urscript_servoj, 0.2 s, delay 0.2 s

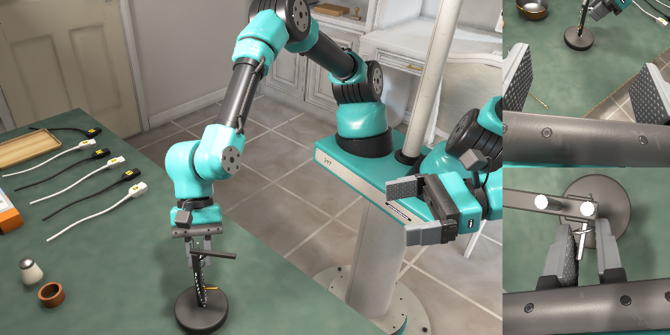R joints -24 56 76 8 30 131, 738 100 128, 24 50 -83, 90 -43 0, 20. L joints 29 6 128 95 50 36, 471 323 288, 82 -53 -22, -53 -84 3, 94. Camera 947 605 728, -44 -68 -58, -84 55 0
servoj([-0.4242, 0.9856, 1.3256, 0.1450, 0.5322, 2.2790]) # right
rq_move(202) # right
servoj([0.5071, 0.0969, 2.2260, 1.6562, 0.8736, 0.6233]) # left
rq_move(0) # left

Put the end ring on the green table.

servoj([-0.4223, 0.9640, 1.3540, 0.1481, 0.5260, 2.2738]) # right
rq_move(205) # right
